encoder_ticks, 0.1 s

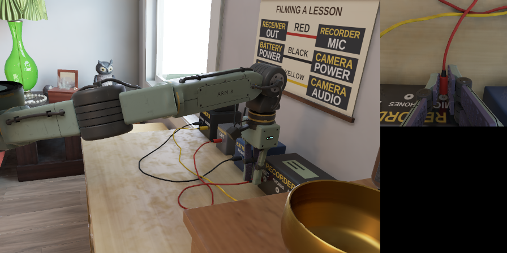R joints 65 109 -93 64 108 -94 9, 764 -333 855, 2 0 -100, 16 99 0, 12. Torso joints 522. Base. Camera 245 -853 1241, 49 80 -35, 86 -51 5
2788,3283,992,2775,3276,975,2145,12,522,0,0,2048

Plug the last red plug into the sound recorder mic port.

2772,3279,989,2751,3271,975,2137,0,522,0,0,2048
